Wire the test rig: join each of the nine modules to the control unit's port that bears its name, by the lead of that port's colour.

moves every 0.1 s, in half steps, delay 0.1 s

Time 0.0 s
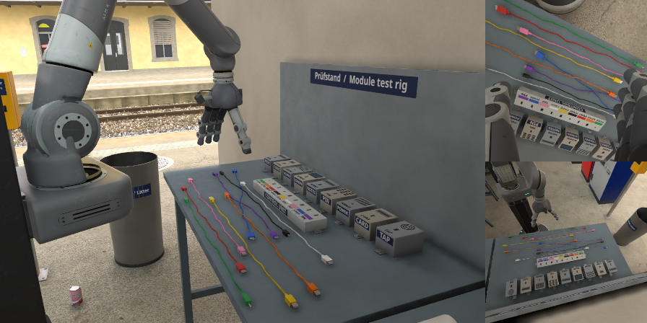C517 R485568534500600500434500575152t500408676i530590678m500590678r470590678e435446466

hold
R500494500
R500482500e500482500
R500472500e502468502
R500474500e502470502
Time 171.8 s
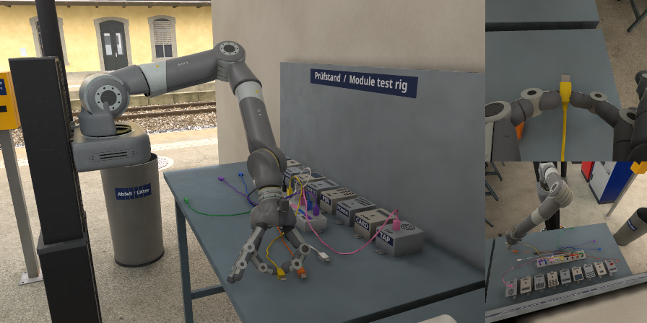C517 R518627449506576436402492482009t500482656i530602673m500514660r470606672e488511564

Rm500484491r500499500
Ri500497501r500499501
R504488502502500500500i500499500r500496502
R508462508504500500500i500499500r500498501
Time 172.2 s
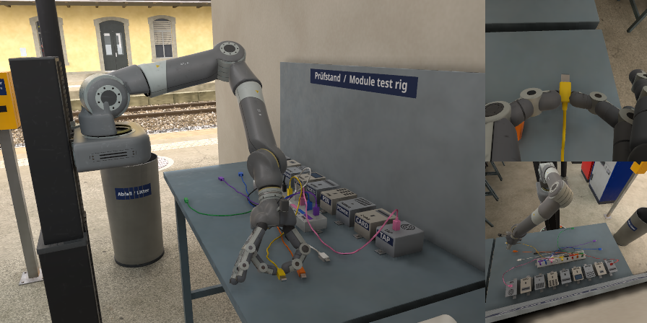C517 R518627449506576436402492482010t500481656i530597676m500514660r470602673e488511564

R514432514508500502500i500499500r500502499e482448508
R518408520512500504500i500499500r500500499e474432510
R522392522516498504500t500509495m500483490r500500499e468428510
R524382524518498506500t500512494i500501500m500480488r500500499e464426505
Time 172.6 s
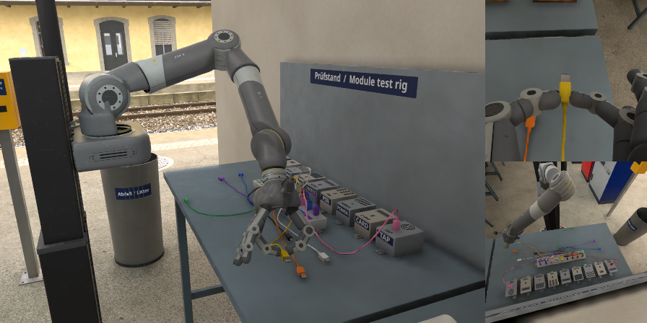C517 R521614452505580440402492481010t500481656i530594677m500514660r470601674e484500566

R526378532518500506500t500514493m500476485r500497501e462426499
R523382540520500506500t500516491m500474482r500495502e460428497
R517394558522500506500t500517489m500471479e456432501
R509414582522500506500t500519488m500468477
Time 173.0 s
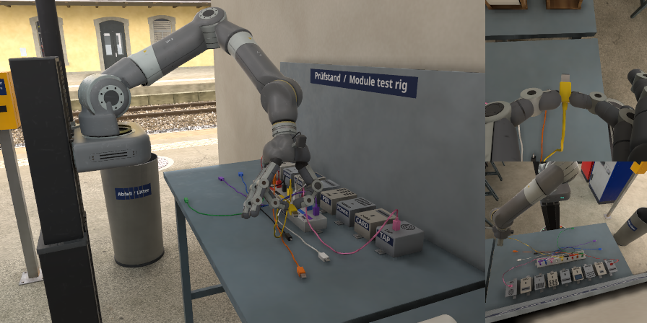C517 R526588459503588452403491478009t500481656i530595676m500514660r470598675e475484567

R501436602522498506500
R492462616522498508500
R488478620522500508500
R488484622524500508500
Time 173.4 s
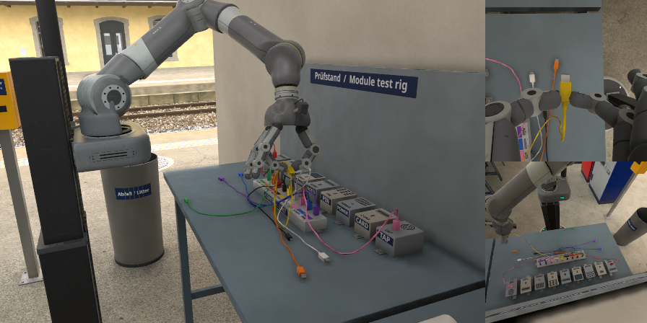C517 R526573481499594467403491476009t500481656i530595677m500514660r470595676e464472571

R486486624526498508500
R486488626526498508500
R486488624526498508500
R488488624526498508500
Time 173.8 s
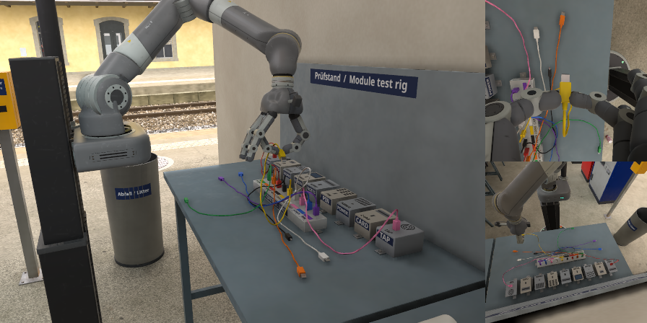C517 R523570508494598483404490474009t500481656i530595677m500514660r470595676e453464573

R488488626526498508500
R488488626526500508500
R490490626528500508500
R494496626528498506500
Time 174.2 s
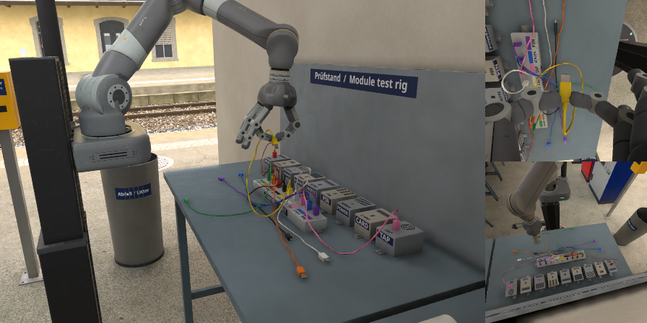C517 R520567536489599501405490471009t500481656i530595677m500514660r470595676e446458572

R502500626526498506500
R508506626526498508500
R516512626528498508500
R524518622528498506500
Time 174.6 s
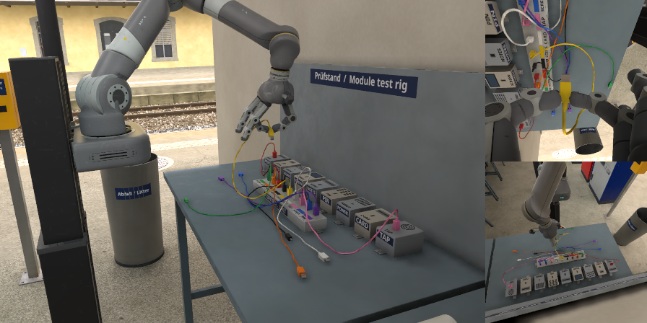C517 R520567563484597519406491468009t500481656i530595677m500514660r470595676e445457571

R526522622526500506500
R526524622526500506500e540538515
R528522622526500506500
R528522622524500506500
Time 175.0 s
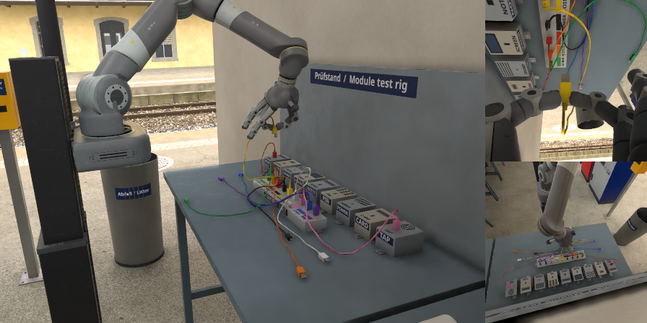C517 R526571590479591536407492465009t500481656i530595677m500514660r470595676e453464573

R528524620524498506500
R528524622524500504500
R528524622524500504500
R528524624524500504500
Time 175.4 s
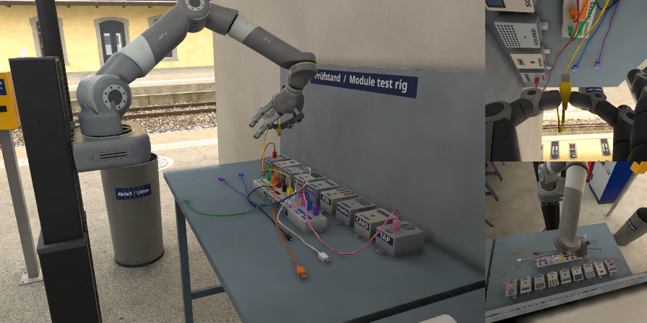C517 R531575614474584548407493463009t500481656i530595677m500514660r470595676e462474576

R528528620522500504500
R526536618520500504500
R524558606520502504500
R519586586518502504500
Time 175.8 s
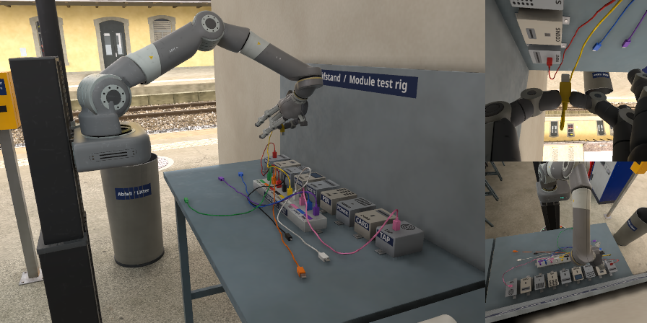C517 R538582644470573561408495461009t500481656i530595677m500514660r470595676e472490578

R513604556514502502500
R508610528
R504596510
R500576504
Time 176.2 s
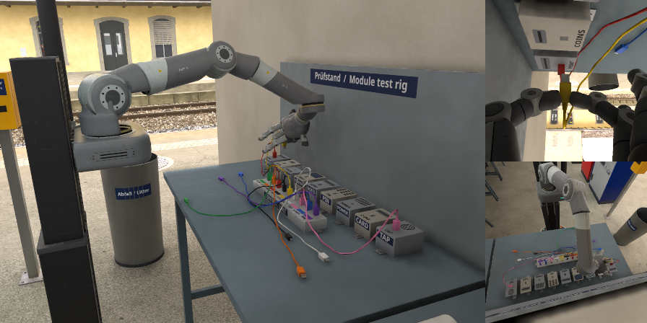C517 R541603657468567567408496460009t500481656i530595677m500514660r470595676e479512580

R500550502502502500500
Rt500518488i500499500m500470479r500499501
Rt500515491i500497501m500475484r500495502
R500498500t500512493i500494502m500479488r500492503
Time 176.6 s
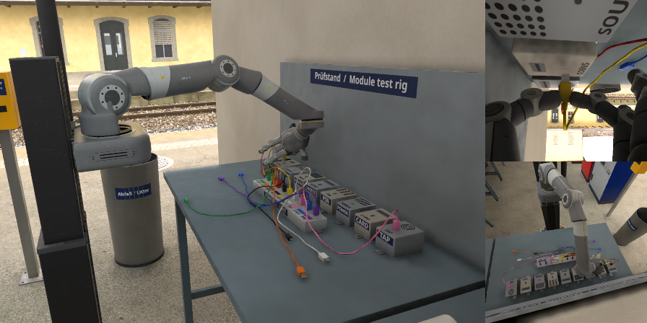C517 R541614657468566568408496461009t500481656i530595677m500514660r470595676e481521580

Rt500509495i500494502m500484492
R500504500i500498501m500485492r500499500
R500506498i500502499r500503499
R500508498i500504498r500505498
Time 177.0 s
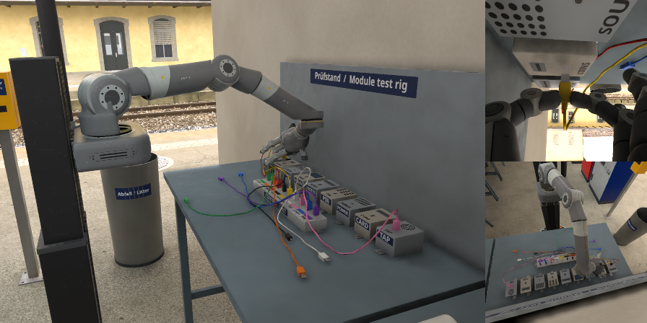C517 R541614657469566568408496461010t500481656i530589678m500514660r470588679e481521580

R502508500
R502510500
R500508500
R498508500i500502500r500502500
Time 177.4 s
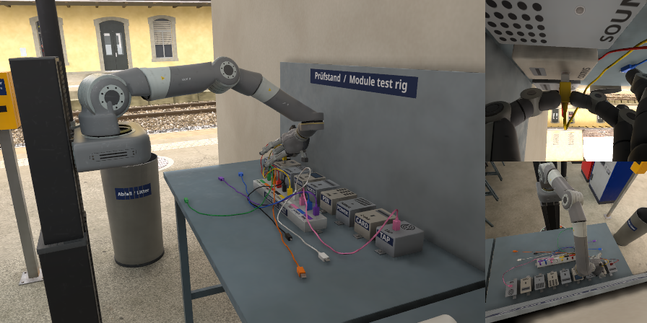C517 R541616657469566568408497461010t500481656i530592677m500514660r470592677e481523580

R500510500
R500510500m500483491r500501500
hold
Rt500512493m500480488
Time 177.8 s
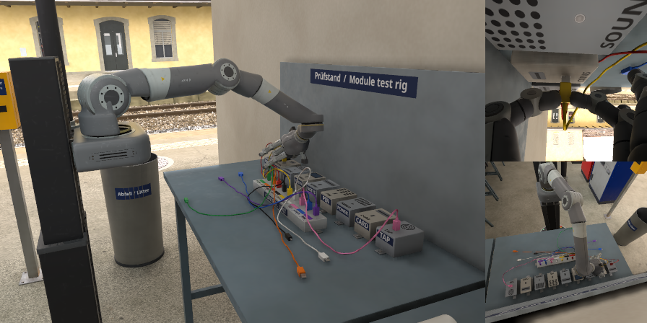C517 R541617657469566568408497461010t500481656i530595677m500514660r470595677e481524580

R500506500498500500500t500514492m500477485
Rt500516491m500474483
Rt500518489m500471480
R500508500t500519488m500468478
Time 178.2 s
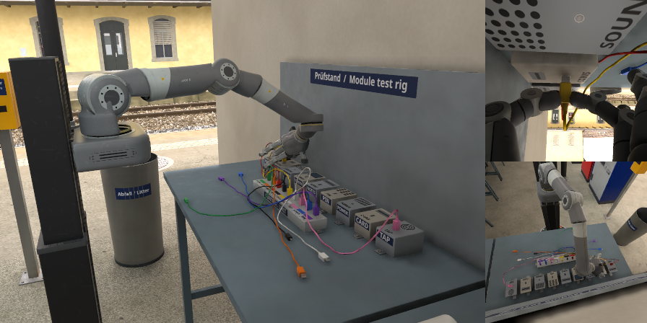C517 R541617657469567568408496461009t500482656i530595677m500514660r470594677e481524580

R500512500
R500516498
R500518500500500500500
R500518500
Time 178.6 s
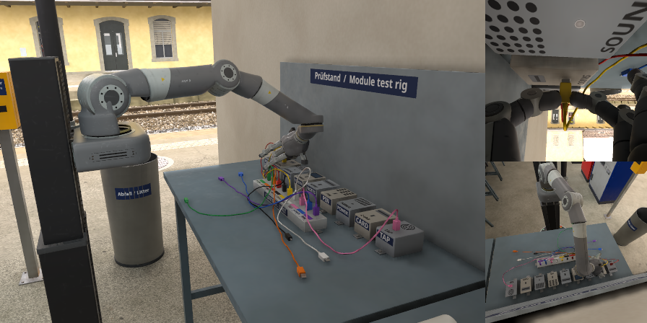C517 R541618657469567568408497461009t500482656i530595677m500514660r470594677e481525580

R500522500
R500526500
R500530500t500518489m500467476
R500530500
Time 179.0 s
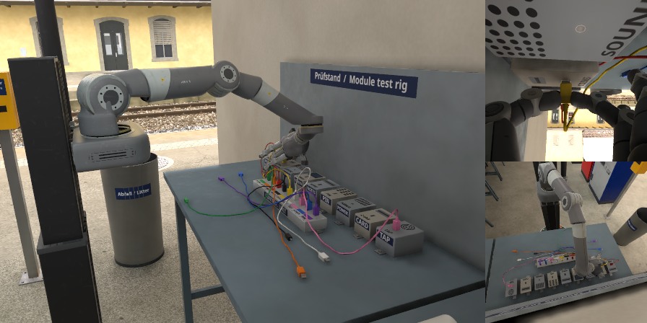C517 R541619657469567568408497461009t500482655i530595677m500515660r470594677e482526580

hold
hold
hold
R500512500t500510495m500481490
R500504500t500499500m500499500
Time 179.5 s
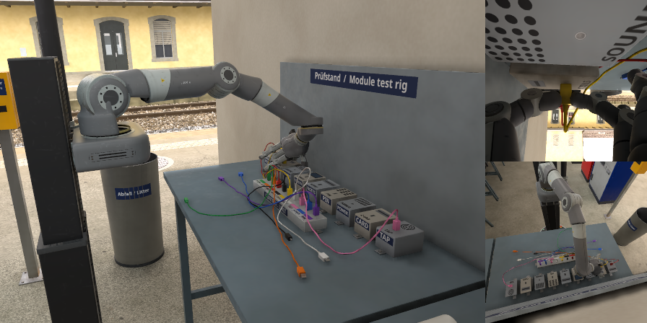C517 R541620657469567568408497461009t500482655i530595677m500515659r470594677e482527580

R500502500t500498500m500501500
Rt500497500m500502500
Rt500496500m500502500
R500500498t500492502i500509496m500508500r500509496
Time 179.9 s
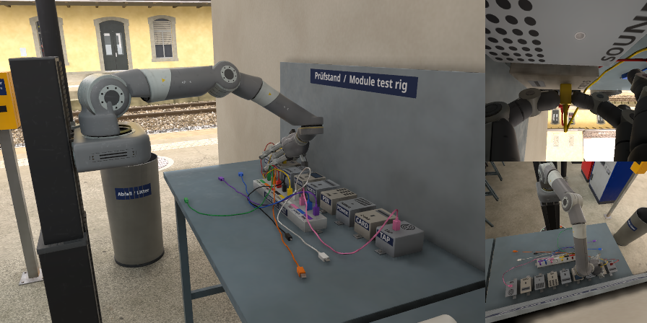C517 R541620657469567567408497461014t500479656i530595677m500517660r470594677e481526580

R506480488500500496500t500493501i500517491m500509500r500517491
R510460478498500490500t500496501i500517490m500507500r500523486
R506452478492500476500t500499501i500514491m500502500r500519486e464416533
R502456484489500462500i500511491r500512490
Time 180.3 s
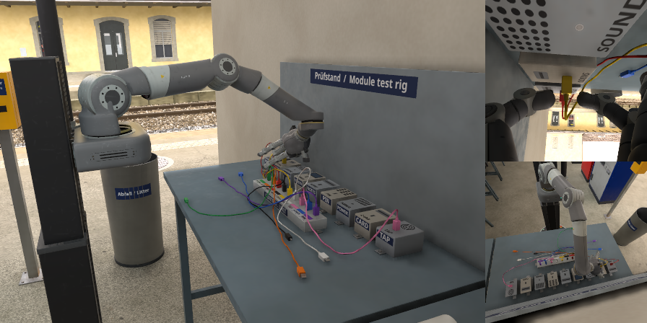C517 R542616655472568567408500461028t500473657i530609670m500525660r470609669e481520580

R500458492485500452500i500511491r500508493
R500456490483500450500i500505496
R500444488485500452500
R498430488487500458500i500505496r500502499
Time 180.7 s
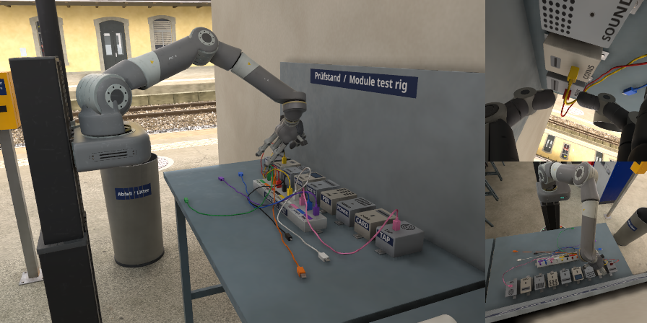C517 R544605651500581559413529460028t500473658i530619662m500525660r470623658e464499592

R488410482490500476500i500505496
R474400474496502498500
R447420455498502510500e452424477
R417450443500502514500e448428475
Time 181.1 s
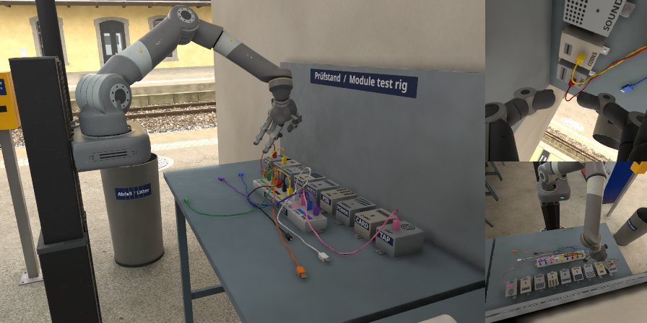C517 R540586646511583555417538459028t500473658i530624658m500525660r470625657e449481594

R399480441500502516500
R393498440500500518500
R395508436500500520500
R395514436500500520500
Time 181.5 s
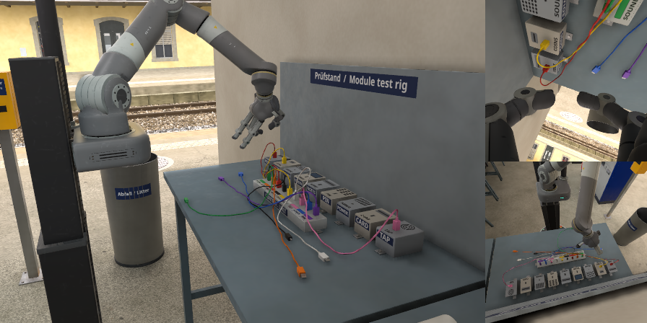C517 R517582633503583556413529461028t500473658i530625657m500525660r470625657e438467588

R395524438500500520500e480470478
R399536439500500520500e488482486
R405548439500502520500e502494492
R407556439502502522500e514504498
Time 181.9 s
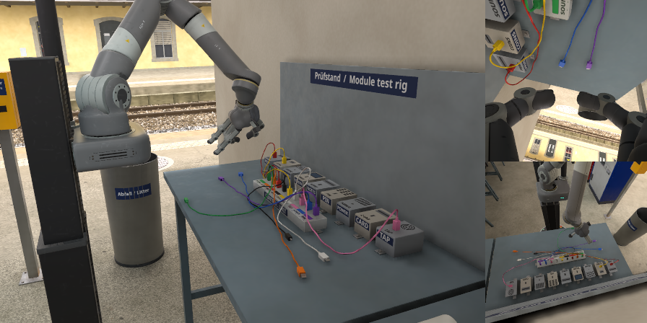C517 R495588619492582556409517462028t500473658i530625657m500525660r470625657e433459582

R411562441502500520500
R413566441500500518500
R415566443500500518500
R415566443500502518500e542544521
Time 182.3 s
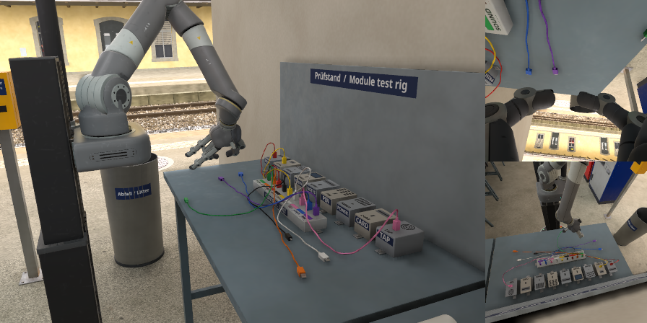C517 R475602606482580557407505464028t500473658i530625657m500525660r470625657e438461582

R415566441500502516500e546552525
R417566443500500514500e552560523
R419562447500500512500e550566521
R427558451500500508500
